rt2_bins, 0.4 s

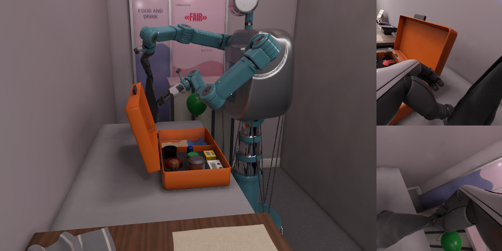R 541 -102 1138, -23 -9 -97, 37 -93 0, 0, tips 16 39 126, 21 51 126, 4 48 126. L 484 -36 1003, 72 -27 -64, -36 -93 0, 44, tips 15 -17 124, 21 -76 126, 4 -76 125. Base. Camera 543 1402 1340, -13 -94 -31, -99 14 0

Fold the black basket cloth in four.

0 128 128 128 128 128 128 255 128 128 128 128 128 128 128 128 128 123 125 108 128 128 142 139 128 128 128 128 128 128 128 128 128 128 128 128
